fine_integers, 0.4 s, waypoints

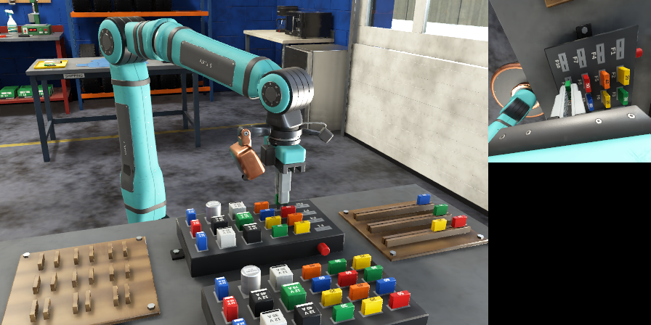R 481 275 64, 0 0 -100, 100 7 0, 8. Camera 1283 1 460, -91 22 -36, 23 97 0
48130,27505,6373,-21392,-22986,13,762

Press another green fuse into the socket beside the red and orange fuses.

48184,27438,4097,-21391,-22984,3,0
